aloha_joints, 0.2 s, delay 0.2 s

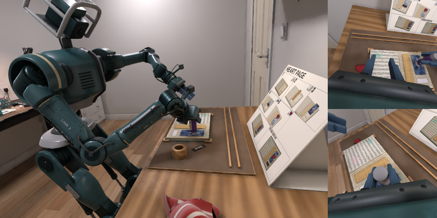R joints 35 6 -26 90 51 -77 146, 544 24 82, 29 72 -64, 93 -37 0, 29. L joints 98 62 -111 127 -144 55 76, 508 214 133, 74 -13 -66, -17 -99 -1, 38. Torso joints 353. Base. Camera 641 -740 399, -27 91 -32, 96 25 -11
[1.706, 1.086, -1.940, 2.210, -2.521, 0.957, 1.326, 0.34, 0.616, 0.101, -0.447, 1.568, 0.897, -1.348, 2.544, 0.26, 0.353, 0.000, 0.000, 0.000]

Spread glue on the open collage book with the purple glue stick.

[1.707, 1.086, -1.940, 2.210, -2.521, 0.957, 1.326, 0.34, 0.610, 0.102, -0.448, 1.594, 0.894, -1.364, 2.564, 0.17, 0.352, 0.000, 0.000, 0.000]
